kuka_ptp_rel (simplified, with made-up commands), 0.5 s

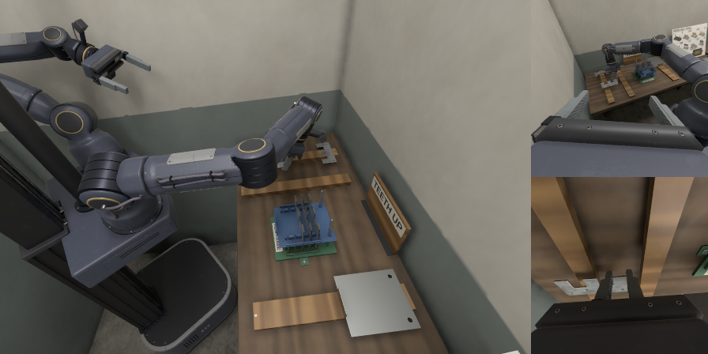R joints 37 75 65 60 114 -95 55, 551 -265 907, -29 20 -94, -59 -81 0, 24. L joints -14 -39 7 141 39 37 109, 264 61 1241, 53 -74 -42, -84 -52 -14, 110. Torso joints 583. Base. Camera 95 -754 1508, 42 57 -70, 75 -66 -8

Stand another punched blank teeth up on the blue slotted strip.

R: PTP_REL {A1 24.56, A2 -23.64, A3 6.04, A4 43.70, A5 -19.15, A6 22.87, A7 18.33}
R: GRIP(0.0)
L: PTP_REL {A1 0.15, A2 0.13, A3 0.11, A4 -0.37, A5 -0.10, A6 0.24, A7 0.20}
SET_torso({t1 -1.9})
